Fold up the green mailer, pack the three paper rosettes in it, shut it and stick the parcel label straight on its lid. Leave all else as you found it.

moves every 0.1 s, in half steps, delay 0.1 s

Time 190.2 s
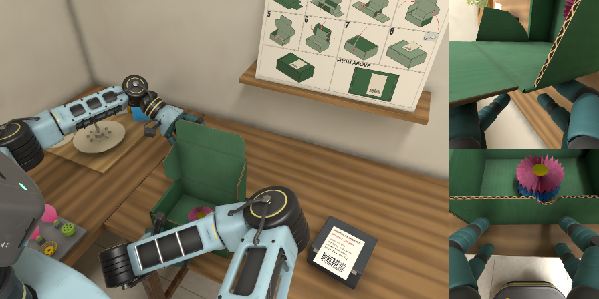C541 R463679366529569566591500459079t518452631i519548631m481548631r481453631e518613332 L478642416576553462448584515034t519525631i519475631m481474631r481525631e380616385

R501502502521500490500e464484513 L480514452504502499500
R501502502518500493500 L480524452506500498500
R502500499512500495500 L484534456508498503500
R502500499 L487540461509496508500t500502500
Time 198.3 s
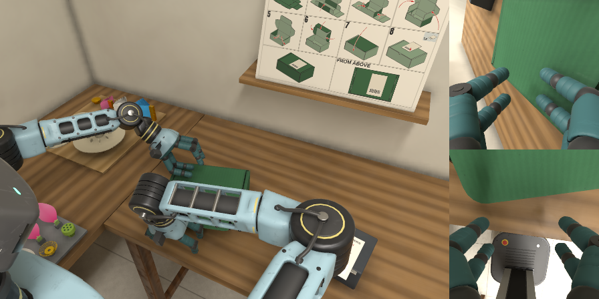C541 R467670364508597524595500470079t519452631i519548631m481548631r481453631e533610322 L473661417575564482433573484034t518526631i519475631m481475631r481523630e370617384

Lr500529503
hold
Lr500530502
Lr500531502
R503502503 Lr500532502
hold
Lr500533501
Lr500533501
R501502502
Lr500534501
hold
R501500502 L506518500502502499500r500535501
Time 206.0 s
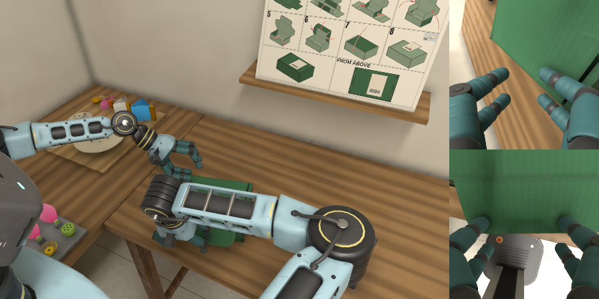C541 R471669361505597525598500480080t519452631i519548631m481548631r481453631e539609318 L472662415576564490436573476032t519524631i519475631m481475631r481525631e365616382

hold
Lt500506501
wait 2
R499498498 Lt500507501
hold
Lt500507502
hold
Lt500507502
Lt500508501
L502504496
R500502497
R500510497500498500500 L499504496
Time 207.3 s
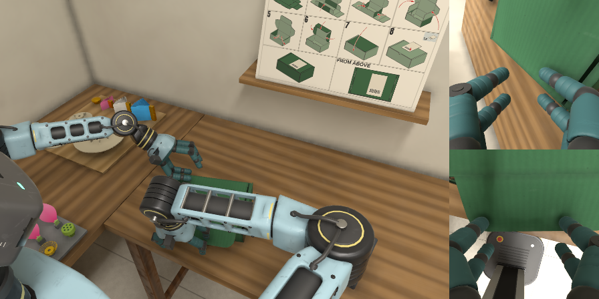C541 R471669361505597525598500480080t519452631i519548631m481548631r481453631e539609318 L472662415577564490436573476033t519525631i519475631m481475631r481525631e365616382

R500520497 Lt500508501
R503530503 L497504497498498501500
R502538509 L497504497497498500500t500509501
R502542511 L499502498494498500500
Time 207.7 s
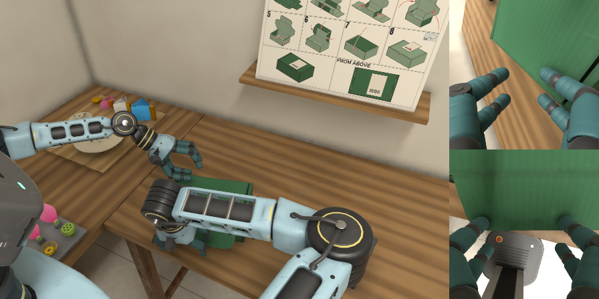C541 R471671361505597525598500481080t519452631i519548631m481548631r481453631e539611318 L472662415577564490436573476033t519525631i519475631m481475631r481525631e364616382

R503538513 L500502500492498499500
R503532510496500501500i500499500 L500502500489498499500
R502526509490500503500 L498504501489498499500
R502528506489500502500t499501500i500498500 L498502501489498499500
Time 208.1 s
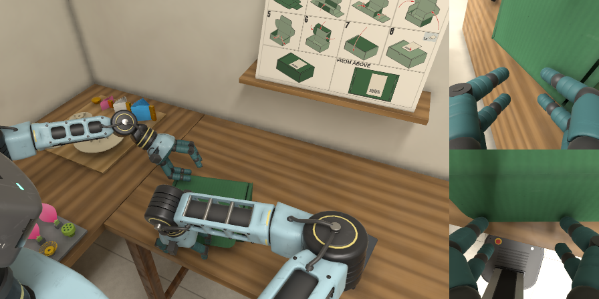C541 R471677363505597525598500481082t519451631i519549631m481548631r481453631e538613319 L472662416577563488437572472035t519527631i519475631m481475631r481525631e365616382

R502530506490500501500 L501502502487498500500t500506501
R504522505497500500500 L503504503486496499500r500502500
R503506503503500500500i500497501 L503504503483496499500t500504500
R504484505510500499500 L501502502482496497500t500503500
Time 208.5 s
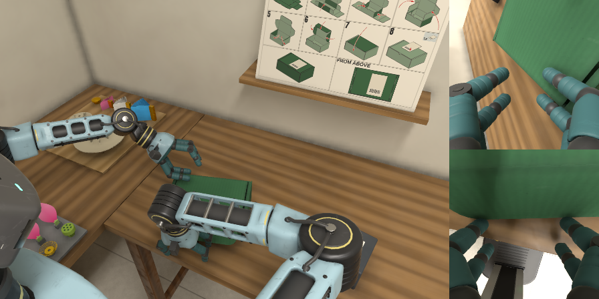C541 R471681363504598520598500482081t518451631i519549631m481548631r481453631e537615319 L471662416578561485438570466037t519529632i519475631m481475631r481524631e366617382

R502472506511500498500t501501501 L501502502479496497500t500502500r500503501
R501476507 L500502500485496497500t500500501r500504501
Rt502501500 Lt500499500r500505501
hold
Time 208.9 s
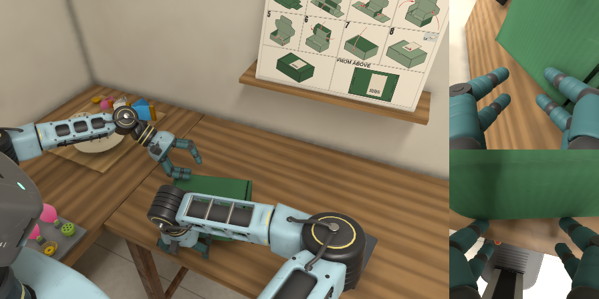C541 R472679364504597525598500482080t518452631i519548631m481548631r481453631e538614319 L471662417579559481439567457038t519530632i519475631m481475631r481523631e367618383

R501496502 Lt500498500r500506501
Lt500497499r500507501
Rt501499500i500501500
R504500499507500499500 L500502497490496498500r500508501
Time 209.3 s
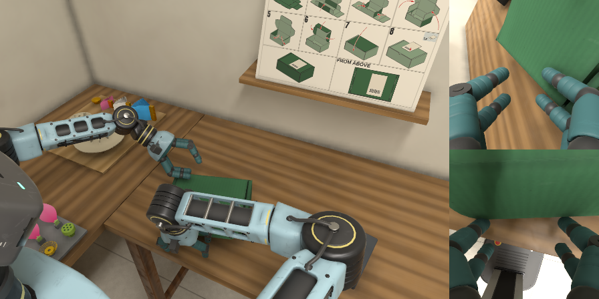C541 R472678365505597525598500482078t519453631i519547632m481548631r481453631e538614319 L471662418579558480440566456036t519527631i519475631m481475631r481523631e367619383

R509508498516498497500 L498500504476488494500t500499500
R509510498521496497500 L497500508465484493500r500509501
R507504502521496497500 L497502508461486491500
R505492506516498497500t500499500 L498502507467490492500
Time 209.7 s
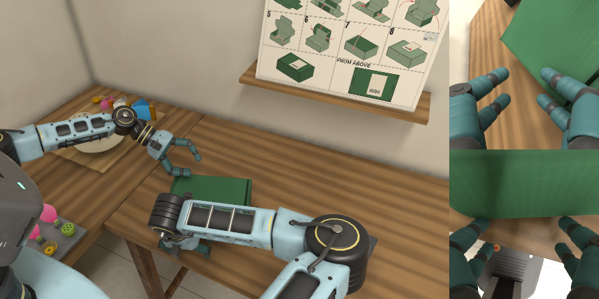C541 R473679364505594533599500484079t519452631i519548632m481548631r481453631e539614318 L471661419581554478444561444034t519526631i519475631m481475631r481525631e368620383

R505482512507500499500 L498504504475492492500r500508501
R503474516500502500500 L500504500483494496500
R503472519493502501500 L500504497489496496500
R503476516 L502504496493498498500
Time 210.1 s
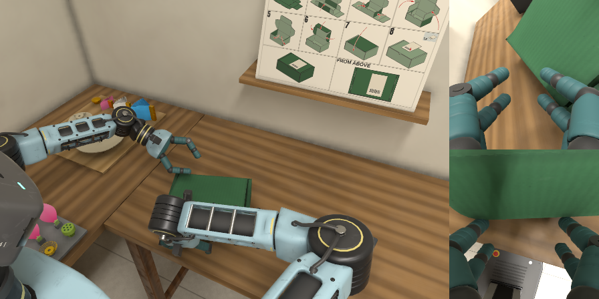C541 R473677366505593537599500485079t519452631i519548632m481548631r481453631e540613317 L471661420584548474449555434034t519526631i519475631m481475631r481525631e369622383

hold
L500502494
R501496502
Lr500508502
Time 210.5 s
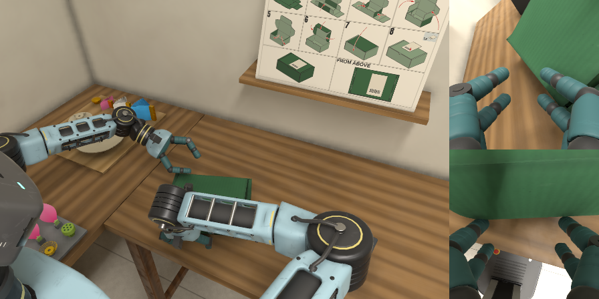C541 R474674368505594534599500485079t519452631i519548632m481548631r481453631e539612318 L471661420584547474449553432034t519526631i519475631m481475631r481525631e370623383

hold
R501496502498500501500
R507486505498498501500 L500502494499496498500r500508501
R511476509500494500500 L499502493499492498500
R512468514498494501500 L499502493502494499500
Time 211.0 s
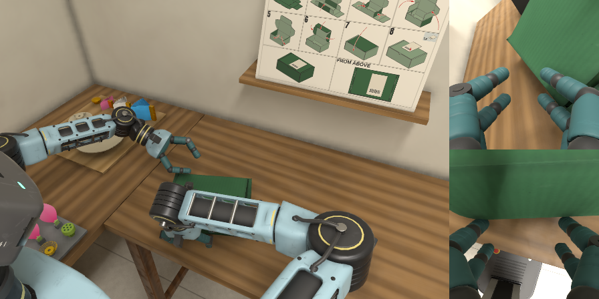C541 R474673368505594534599500486080t519452631i519548632m481548631r481453631e539612317 L470661420584547474450553432034t519526631i519475631m481475631r481526632e369623383

R508464519497496500500 L499502493503496500500r500508500
R507466523493500501500 L502502493506500500500
R505468527490502501500
R505476530489502502500 L502502493506502500500
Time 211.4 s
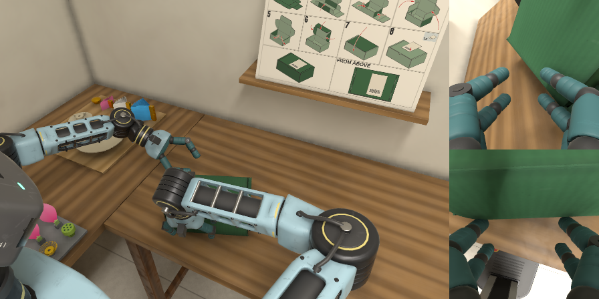C541 R475668371504595532599500488080t519452631i519548632m481548631r481453631e540609317 L470661420585548477451554432034t519526631i519475631m481475631r481526631e367622382

R505480530489502502500 L502504493506500500500
R504486526489500502500 L502504493506500500500
R503490521490500501500 L502504493506500500500r500507500
R502496514493500501500
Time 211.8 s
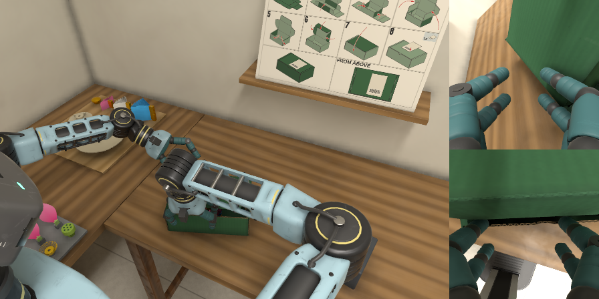C541 R476665376503597525599500488080t519451631i519548632m481548631r481453631e538608319 L470661420584549478450556434034t519526631i519475631m481475631r481526631e367622382

R501498507
Lr500507501
hold
hold
R505500496497498500500t501501500 L501504492510500502500
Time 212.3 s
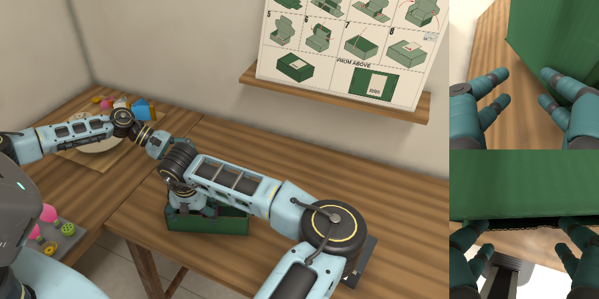C541 R476665377502597522599500488080t519451631i519548632m481548631r481453631e536608320 L471661420584550479450557435034t519526631i519475631m481475631r481526631e367621382

R508502493497494500500 L500504487522500505500
R507502489 L500504484533502508500
R504502483t500501500 L501504483539506509500
R502498480 L503504482540510510500r500507501
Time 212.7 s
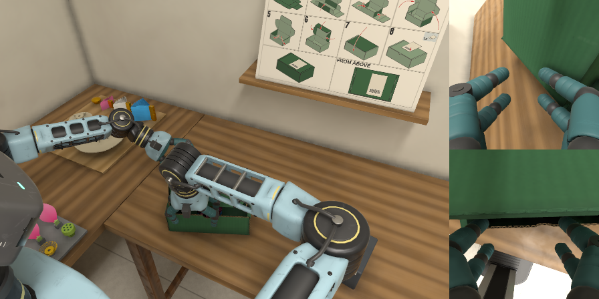C541 R477665376502598521600500491080t519452631i519548632m481548631r481453631e537608319 L470661419582555485447563443032t519523630i519475631m481475631r481526631e365619382

R500496479 L503506482540510510500t500504501
R500490482 L504508483539510509500t500506501r500504501
R498484483 L504508483538510507500t500507501
R500472484 L504510486529508504500t500509502r500501500
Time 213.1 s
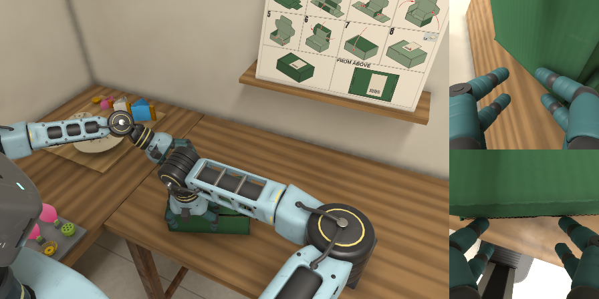C541 R477664373502598521600500491079t519452631i519548632m481548631r481453631e538608318 L471661417578562494441570461028t519520630i519475631m481475631r481529632e363615382

R500466487 L502508487521506503500t499511502
R502470509 Lt499511502r500498499
R502484530 L500506494t499511502r500498500
R503510540 Lt499511502r500498500
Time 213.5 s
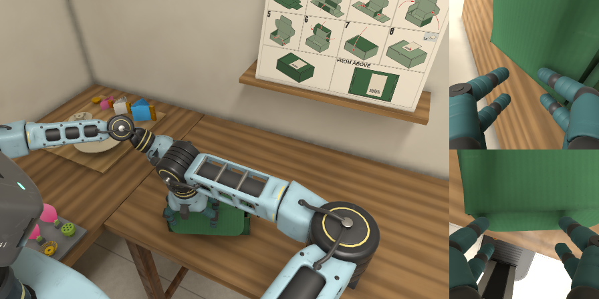C541 R477659373502598521600500491079t519452631i519548632m481548631r481453631e539606317 L471662416577564498439573471031t518523630i519475631m481475631r481528631e362613381

R503532534 Lt500511502r500498500
R503542521500500500500 Lr500498500
R501540510 L500502497t500511502
R498530501 L500488500
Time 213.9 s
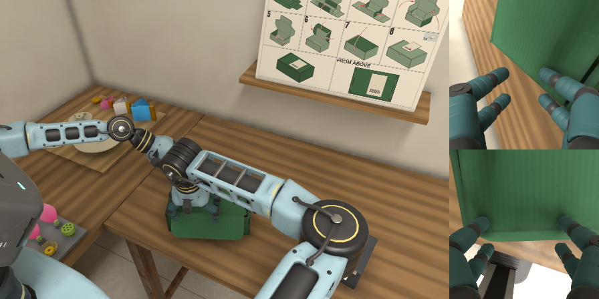C541 R477664378502598521600500491079t519452631i519548632m481548631r481453631e536608320 L471662416577564498439573471033t518524631i519475631m481475631r481526631e362613381

R500522497 L498474501504502502500
Rt500499500i500499500 L493466498511504504500t500509501
R502516499t499499500 L488464492520506504500t500501500
R502504499t499498500 L483466486526508506500t500494499
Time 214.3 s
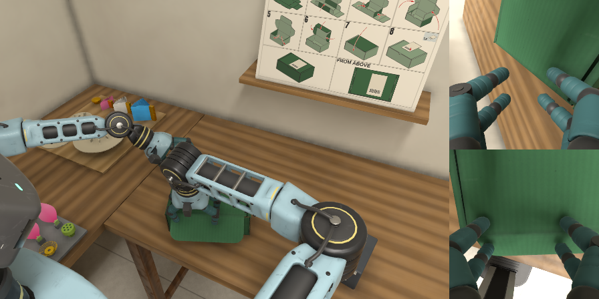C541 R477666378502598522600500491080t519453631i519549631m481548631r481453631e536609320 L470658416576565500438574474043t518534633i519475631m481475631r481526631e362612381

R502486499 L477468483528508508500t500492499
R507464502500500500500e499476498 L463470479523508509500t500493499
R514442507503500500500 L448470473515508508500
R527432513510500499500t500500501i500499500 L433472468511508509500e446480470
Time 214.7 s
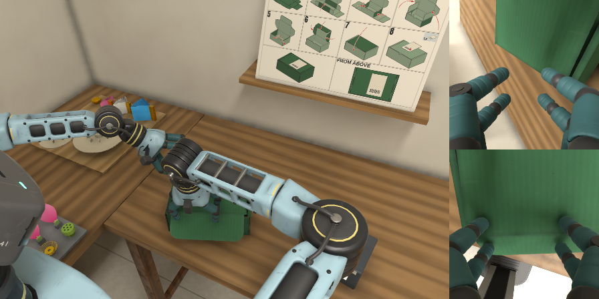C541 R478663379502598522600500491080t518451631i519548631m481548631r481453631e536608320 L466653413574567506434574488035t518527632i519475631m481475631r481526631e357607379

R537434521514500498500t500501500 L426476466506506510500e443488467
R538446523514500498500i500501500 L434480472503506510500e450492469
R533460520511500498500i500501500 L448486476
R520478512507500499500r500500499 L469492485500504506500
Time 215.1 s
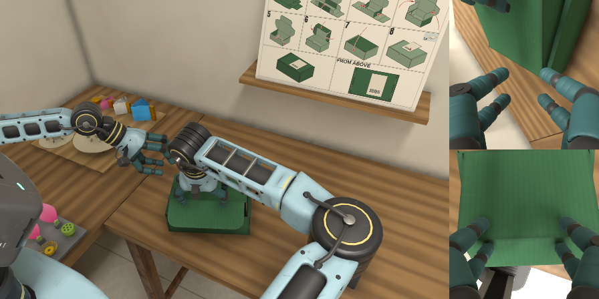C541 R483652383502596528600500491079t518452631i519548631m481548631r481452631e539603317 L454649408570571507430571493034t518526631i519475631m481475631r481526631e347605374

R512488505 L485496492
hold
hold
R500500497
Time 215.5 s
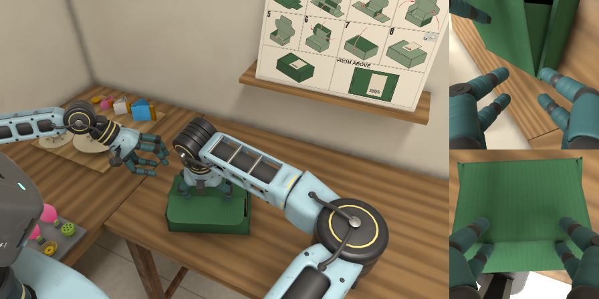C541 R485650384503595530600500491080t518452631i519548631m481548631r481452631e540602316 L451649407569572506428569494034t518526631i519475631m481475631r481526631e344605372

hold
Rr500500501
hold
hold
R500500497
Rr500499500
hold
R500500497
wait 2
L505500503495496497500
L511500509488494495500
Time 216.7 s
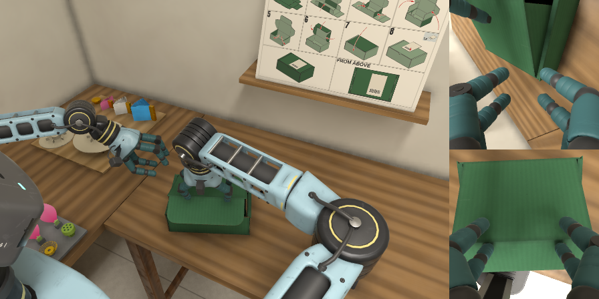C541 R485650384503595530600500491080t518452631i519548631m481548631r481452631e540602315 L451649407569572505428569494034t518526631i519475631m481475631r481526631e344605372

L518502518478490493500
L522502526471488491500
L526504530466486487500
L527504532464484486500
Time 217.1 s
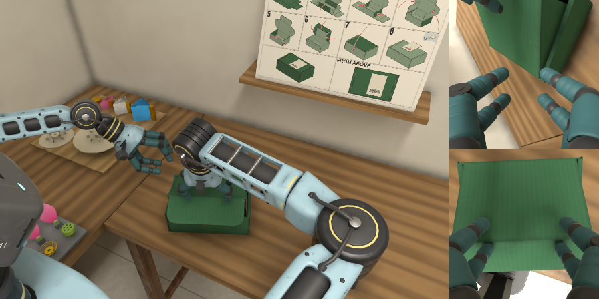C541 R485650384503595530600500491080t518452631i519548631m481548631r481452631e540602316 L454649411572569500432571480034t518526631i519475631m481475631r481526631e347606374

L529504531464484486500
L527504532464484486500
L526504530463484487500
L529506531464484486500
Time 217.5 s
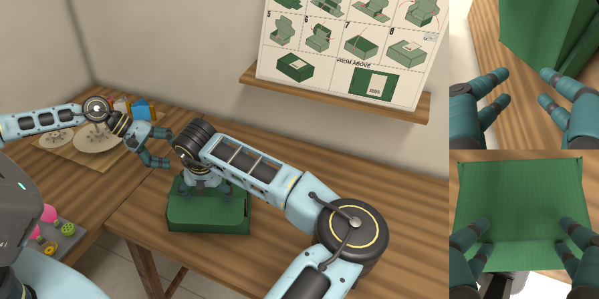C541 R485650384503595530600500491080t518452631i519548631m481548631r481452631e540602315 L459650416578563492440569459034t518526631i519475631m481475631r481526631e352609377

L538516523468486488500
L549526514474488491500
Rr500500499 L551530504481492493500
L547530499488494495500
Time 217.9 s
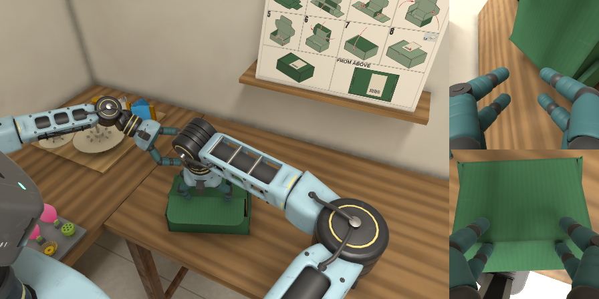C541 R485650384503595530600500491080t518452631i519548631m481548631r481452631e540602315 L466653420582556487448563443034t518526631i519475631m481475631r481526631e359612380

L530534495
R497498497 L513538491497498500500
R488490492500498500500r500500501 L504534489
R477480485 L499528490
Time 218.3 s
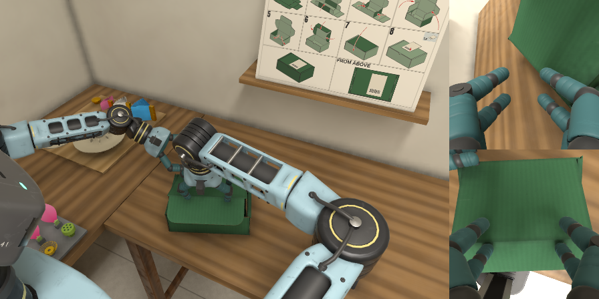C541 R485650384503595530600500491080t518452631i519548631m481548631r481452630e540602316 L470659420583554486450562439034t518526631i519475631m481475631r481526631e364616382

R465470472497496500500
R461466457494494500500
R468472438490496501500
R479484420490498501500 Lr500501500
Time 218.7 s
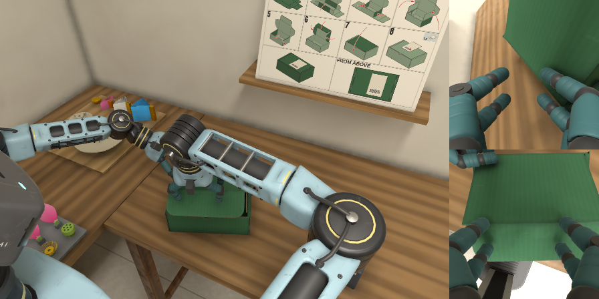C541 R479646379502596529600500494080t518452631i519548631m481548631r481452631e539600316 L470662419583554486450561439034t518526631i519475631m481475631r481524631e364617382

R490500411487500500500
R496514412486500502500 Lr500502500
R496530422483500502500
R498544436483500502500 Lr500503500
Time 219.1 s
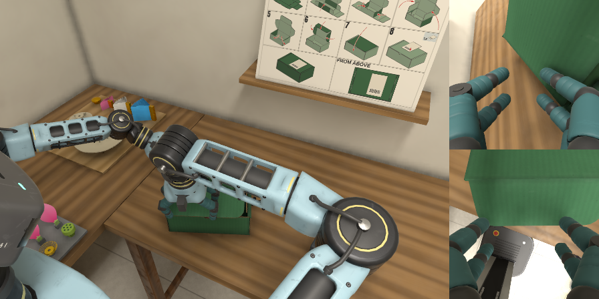C541 R477646365501597522600500494080t518452631i519548631m481548631r481452631e541599314 L470662419583554486450561439034t518526631i519475631m481475631r481524631e364617382

R499550459484500500500
R500548479
R499532493493500501500 L500500497r500503500
Lr500503500
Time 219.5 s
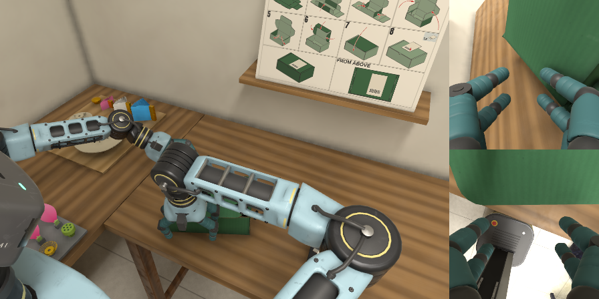C541 R477654358501599515600500494080t518452631i519548631m481548631r481452631e543602313 L470662419583554486450561439034t518526631i519475631m481475631r481525631e364617382

hold
Lr500504500
hold
Lr500504501
hold
hold
R502498499
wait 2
R502498511 L499500496
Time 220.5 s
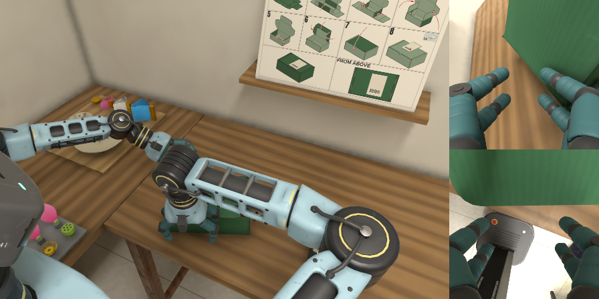C541 R477655359501599514600500494080t518452631i519548631m481548631r481452631e543603313 L470662419583554486450561439034t518526631i519475631m481475631r481526631e364617382

R503500521 L499500493
R502510524502498499500 L499500493502498499500
R501522520
R501530520503500500500 L500500497499498498500
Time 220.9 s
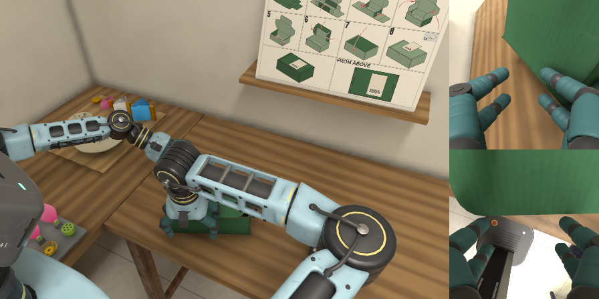C541 R477655361501599514600500494080t518452631i519548631m481548631r481452631e542603314 L470662419583554486450561439034t518526631i519475631m481475631r481526631e363617382

R503532521503500500500
R502530527
R502526530503500500500 L500500497496500498500r500502500
R503520534503500500500t501499501 L500500497496498498500
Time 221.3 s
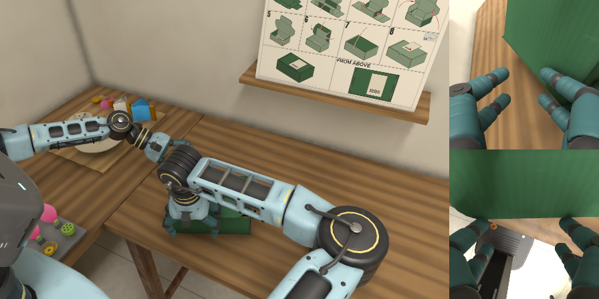C541 R478661365501599515600500495080t518452631i519548631m481548631r481452631e541606315 L470662419583554487451561438034t518526631i519475631m481475631r481526631e363617382

R501516536504500499500 L499500498495498497500
R501512536
R502508533506500500500 L500500497496498498500
R502504530t500502499i500495500m500496500r500504500
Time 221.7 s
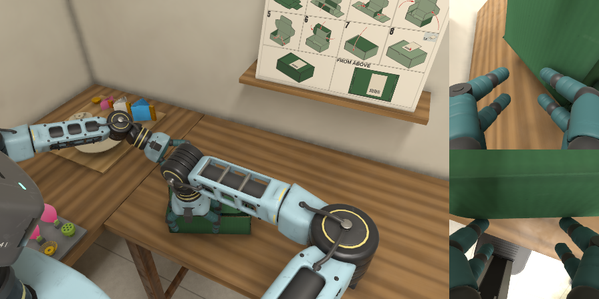C541 R478664371501599516600500495081t519452632i519548631m481548631r481452631e539608318 L470662419584553486451560437034t518526631i519475631m481475631r481525631e363618382

R502502527t500506499i500489500m500490500r500510500
R501498520t500510500i500482500m500483500r500517500 L502500496503500500500
R502494511t500498500i500503500m500503500r500497500 L502500496506502500500r500503501
R501492504500502500500t500495500
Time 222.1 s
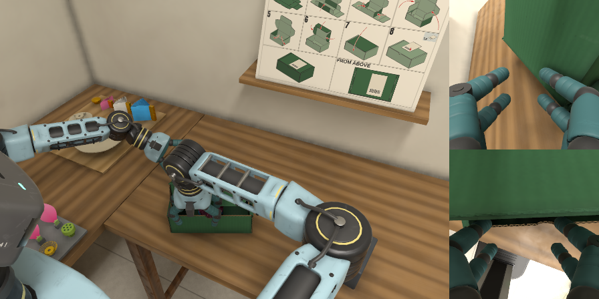C541 R478664376501598517600500495067t518456631i519540631m481540632r481460632e537608319 L470662419584553486452560436033t518525631i519475631m481475631r481525631e363618382

Rt500492500 Lt501502500
Rt501494499 Lt501503500
Rt501495499
Lr500501500
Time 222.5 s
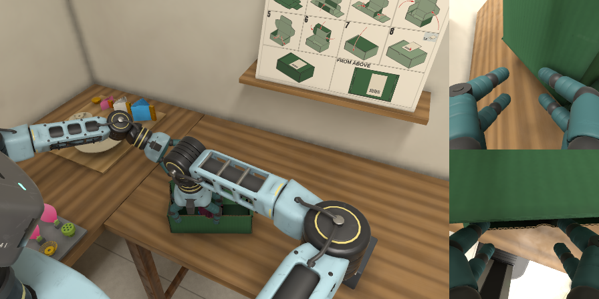C541 R478664377501599517600500495078t518452631i519547631m481547632r481453632e537608319 L470662419584553486451561437032t519524631i519475631m481475631r481527632e363618382

Lt500504500
hold
R500502497500500500500 L500500494506498500500r500500499
R503504497497498500500t500499500 L501500489511500504500t499504501
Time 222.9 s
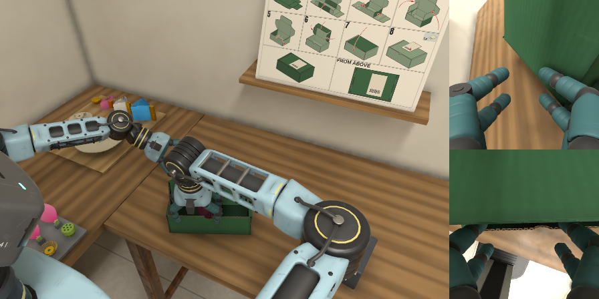C541 R478664377501599517600500495081t519450631i519547631m481548631r481452631e537608319 L470662419584553486451561437033t519524630i519475631m481475631r481527632e363618382

R503508497497496500500 L501500486521502506500r500499499
R503508497t500500501 L503502485528504508500t499505501r500499500
R502506496t501501501i500501500 L503504485533506508500r500499500
R500504494506500500500 L503506485535508510500t500507502
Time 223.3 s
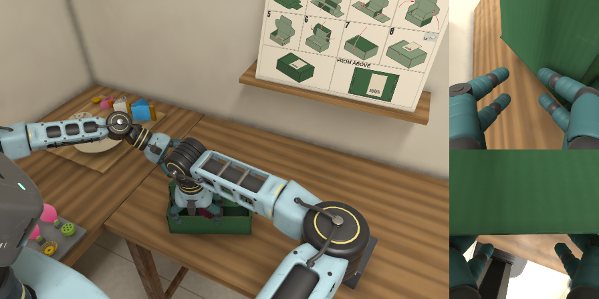C541 R479665377501599516600500496081t518450631i519547631m481548631r481452631e537608319 L470661417582557491448566445032t518523630i519475631m481475631r481527631e362615381

R499502493508500501500t501501500 L504506486535508510500
R499502493511500501500t501501500 L502506487531508508500t500508502
R501502492511500501500 L504506489526506506500t500510502
R502502493510502499500 L503508492520506504500t500511502
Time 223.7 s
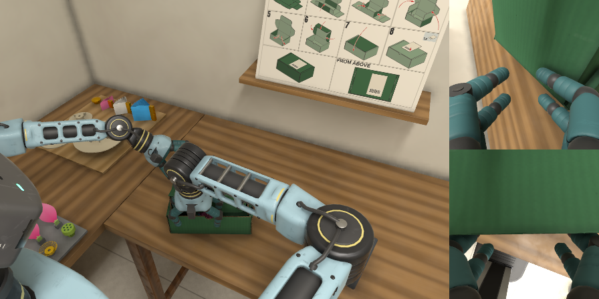C541 R479666376501598520600500497081t519451632i519548631m481548631r481452631e538609318 L470661416578562499443572460029t519521630i519475631m481475631r481526631e361611381

Rt500501500 L502508493514504504500t500513502
Rt500501499
R500498500503500500500 Lt499515502
Rt500501499 Lt499516503
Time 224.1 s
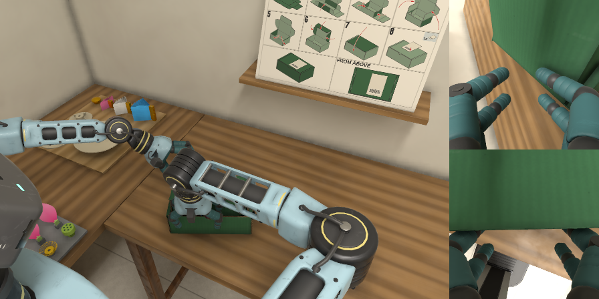C541 R479666375501597523600499496080t519452631i519548631m481548631r481452631e539609317 L471661415577563502441573466029t519521630i519475631m481475631r481526631e361610381

R500496500501500502500 Lt499517503
Lt499518503
hold
R502498499 Lt500518502
R502496493 L499510496504500502500t500519502
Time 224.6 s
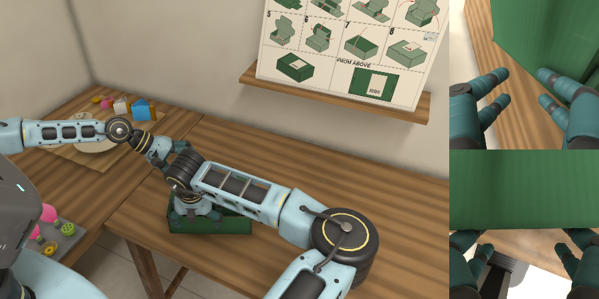C541 R479666375501597524600500497079t518452631i519548631m481548631r481452631e540609317 L471661415577563502441573466031t518522631i519475631m481475631r481526631e361610381

R501494486500498500500t501500501 L498510494507500502500t500520502
R500488482 L496510493510500502500
R499482477497498500500 L496510493510502502500t500520501
R499464474494500500500 L496512493510502502500t500520501
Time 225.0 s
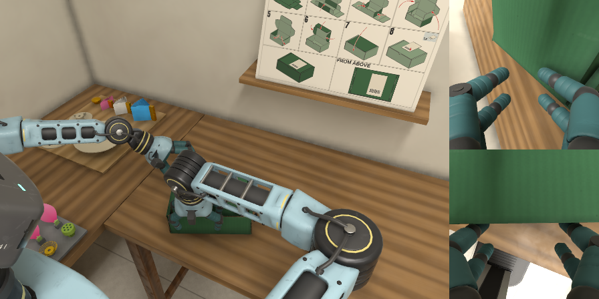C541 R479665373501597524600500497079t519452631i519548631m481548631r481452631e540609316 L471661415577564503441574468032t519523631i519475631m481475631r481526631e361609381

R500450479 L498510494508502503500t500520501
R498448501494500500500e493470504 Lt500517501
R499462527 Lt500516501
R500496543t499500500 Lt500515501
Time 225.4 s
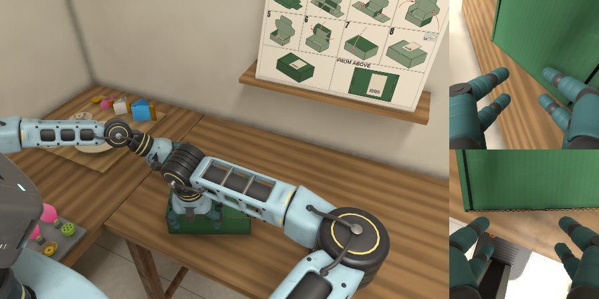C541 R479659370501598522600500497079t519452631i519548631m481548631r481452631e541605315 L471661414576564506440574471037t519528631i519475631m481475631r481526631e361608381

R500528543
R501548528 Lt500514501
R500552513
R500544503 Lt500513502
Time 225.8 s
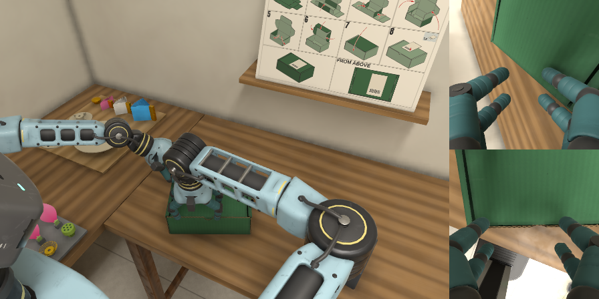C541 R479661377501598520600500498079t518452631i519548631m481548631r481452631e538606318 L471662414576564506439574472036t519528631i519475631m481475631r481526631e361608381

R500532500
R500520500 L497502500t500512502
R502514499 L498494501
L498478501t500512501
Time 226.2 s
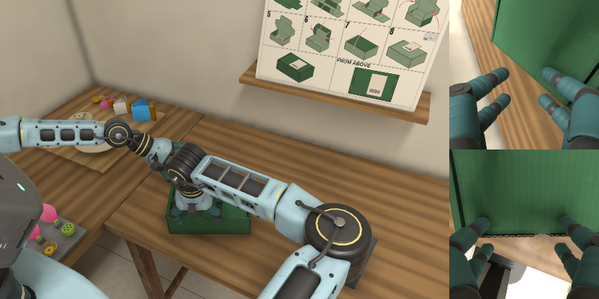C541 R479667378501598520600500498079t518452631i519548631m481548631r481452631e538609319 L471661414576564505439574472036t519528632i519475631m481475631r481526631e361608381

R500502497 L497464500503500500500t500510500
R500490497 L493462495507502502500t500506500
R502474499t501500500 L487466490514504504500t500494499
R507452502503500500500 L473468481521508509500t500489499
